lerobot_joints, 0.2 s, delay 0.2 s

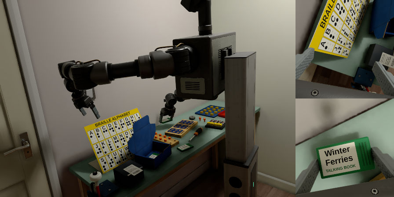R joints 18 29 -20 79 -34 -63 -104, 568 -389 64, 40 -18 -90, -41 -91 0, 97. L joints 86 42 -82 70 -84 15 -154, 597 316 349, -2 -38 -93, -100 5 0, 110. Torso joints 919. Base. Camera -408 1110 751, 58 -77 -27, -81 -58 -10
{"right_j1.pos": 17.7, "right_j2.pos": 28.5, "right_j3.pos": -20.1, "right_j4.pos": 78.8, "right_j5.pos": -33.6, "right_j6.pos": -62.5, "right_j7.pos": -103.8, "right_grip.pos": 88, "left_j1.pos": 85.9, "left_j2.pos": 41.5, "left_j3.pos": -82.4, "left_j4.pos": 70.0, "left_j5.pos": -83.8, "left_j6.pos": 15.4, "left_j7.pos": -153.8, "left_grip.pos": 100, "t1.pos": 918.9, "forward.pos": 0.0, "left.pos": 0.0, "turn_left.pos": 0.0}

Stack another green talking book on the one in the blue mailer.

{"right_j1.pos": 9.2, "right_j2.pos": 24.9, "right_j3.pos": -18.4, "right_j4.pos": 97.0, "right_j5.pos": -39.8, "right_j6.pos": -73.7, "right_j7.pos": -99.5, "right_grip.pos": 79, "left_j1.pos": 85.9, "left_j2.pos": 41.6, "left_j3.pos": -82.4, "left_j4.pos": 70.1, "left_j5.pos": -83.9, "left_j6.pos": 15.4, "left_j7.pos": -153.7, "left_grip.pos": 100, "t1.pos": 918.5, "forward.pos": 0.0, "left.pos": 0.0, "turn_left.pos": 0.0}
